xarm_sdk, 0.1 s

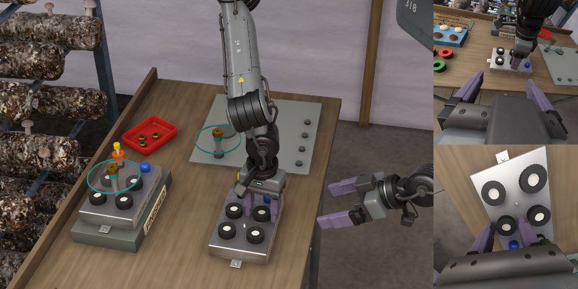R 375 -124 59, 1 0 -100, 73 -68 0, 51. L 277 11 162, 66 -56 -50, -64 -77 0, 94. Base. Camera 798 893 1111, -24 -75 -61, -94 33 -5
right.set_servo_cartesian([375.0, -124.3, 58.9, 179.9, -0.3, 47.2])
right.set_gripper_position(464)
left.set_servo_cartesian([277.4, 11.2, 161.7, 179.8, -60.0, -39.8])
left.set_gripper_position(850)
base.move(0.0, 0.0, 0.0)

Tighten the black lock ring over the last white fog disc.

right.set_servo_cartesian([375.1, -123.9, 59.0, 179.9, -0.3, 46.9])
right.set_gripper_position(102)
left.set_servo_cartesian([277.4, 11.2, 161.8, 179.8, -60.0, -39.8])
base.move(-0.1, 0.1, 0.0)
